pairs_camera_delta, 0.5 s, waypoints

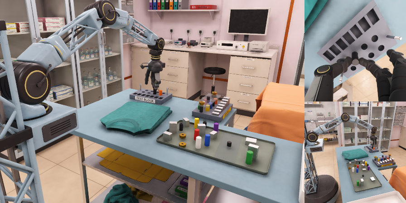R 18 -103 1604, -2 92 39, -31 -37 87, 16, tips 0 -20 175, 30 94 176, 0 19 178, -30 95 176. Base. Camera 537, 0 -94 -34

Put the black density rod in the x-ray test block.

position x=+0 y=+21 z=+8 rotation rx=+0.2 ry=-0.5 rz=-0.2 grip=-15 thumb thumb_x=+0 thumb_y=+13 thumb_z=-6 index index_x=+0 index_y=+0 index_z=+0 middle middle_x=+0 middle_y=-21 middle_z=-9 ring ring_x=+0 ring_y=+0 ring_z=+0 | base forward=+0 left=+0 turn_left=+0.0
